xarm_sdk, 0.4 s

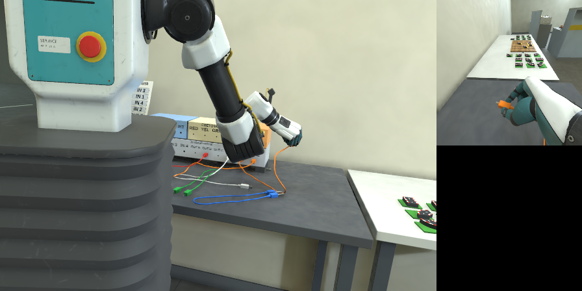R 492 -560 161, 53 -32 -79, -50 -87 1, 3, tips 17 34 124, 16 59 125, 7 45 62, -10 43 56, -22 42 50. Base. Camera -620 -225 395, 97 -5 -23, -4 -100 6
arm.set_servo_cartesian([491.5, -559.8, 161.3, 179.0, -38.2, -29.3])
arm.set_gripper_position(24)
arm.move_thumb(17.0, 34.1, 123.9)
arm.move_index(15.7, 58.7, 124.9)
arm.move_middle(6.9, 45.0, 62.2)
arm.move_ring(-10.0, 42.8, 55.8)
arm.move_little(-22.2, 41.5, 50.4)
base.move(0.0, 0.0, 0.0)

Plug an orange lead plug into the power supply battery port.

arm.set_servo_cartesian([523.8, -468.5, 153.1, 179.2, -38.2, -19.3])
arm.set_gripper_position(0)
arm.move_thumb(17.9, 46.3, 120.3)
arm.move_index(17.6, 46.6, 120.7)
arm.move_ring(-10.1, 42.2, 56.5)
arm.move_little(-21.8, 41.6, 50.8)
